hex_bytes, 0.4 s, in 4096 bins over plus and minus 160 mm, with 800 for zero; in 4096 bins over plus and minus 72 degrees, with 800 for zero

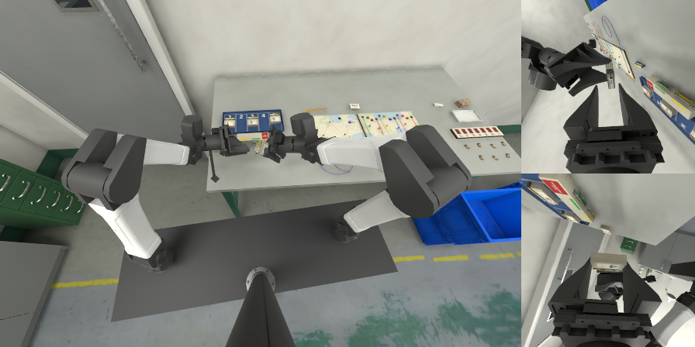R 25 574 393, -81 48 33, -22 27 -94, 54. L -58 555 372, 93 23 28, -32 88 34, 36. Camera 706, 0 89 45, 100 0 0

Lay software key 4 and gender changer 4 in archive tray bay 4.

8944BB95A9C88FBA2469D7F57FD7D1800800800857
